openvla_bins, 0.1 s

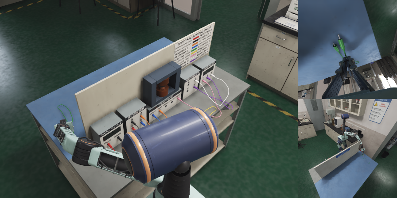R -509 166 1576, -22 0 98, -96 19 -21, 3. Base. Camera 2096, 0 -71 -70

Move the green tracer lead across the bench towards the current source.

134 137 116 119 138 137 0 128 128 128
